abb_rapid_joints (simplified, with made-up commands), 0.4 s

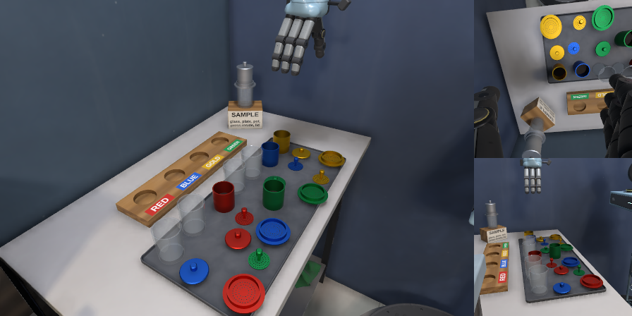R joints 24 20 21 112 -9 50 -89, 635 -68 306, 0 0 -100, 0 100 0, 152, tips 0 -92 176, 30 90 178, 0 90 178, -30 90 178. Torso joints 610. Camera 217 680 530, 56 -62 -55, -75 -66 -2
MoveAbsJ [24.4,19.7,21.1,111.9,-9.0,50.0,-88.6], v10, fine, tool0;
g_MoveTo 152.3;
Set_thumb [0.0,-92.3,176.1];
Set_index [30.3,90.1,178.2];
Set_middle [0.0,90.1,178.2];
Set_ring [-30.3,90.1,178.2];
Set_torso [609.5];

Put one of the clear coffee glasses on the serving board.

MoveAbsJ [23.0,19.0,21.0,111.5,-8.6,51.0,-85.2], v40, fine, tool0;
g_MoveTo 147.7;
Set_thumb [0.0,-85.3,176.1];
Set_index [30.3,83.1,178.2];
Set_middle [0.0,83.1,178.2];
Set_ring [-30.3,83.1,178.2];
